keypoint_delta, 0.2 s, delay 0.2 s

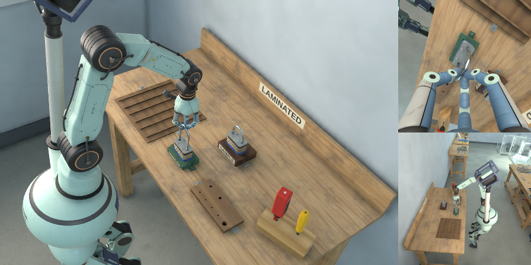R 8 1140 1152, 0 100 0, 86 0 51, 4, tips 0 -15 146, 6 4 144, -6 4 144. Base. Camera 1317, 4 71 70, 100 -5 0

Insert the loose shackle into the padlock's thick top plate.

R501506502495500497503500502t500524485i491482489m507485492 B500500500
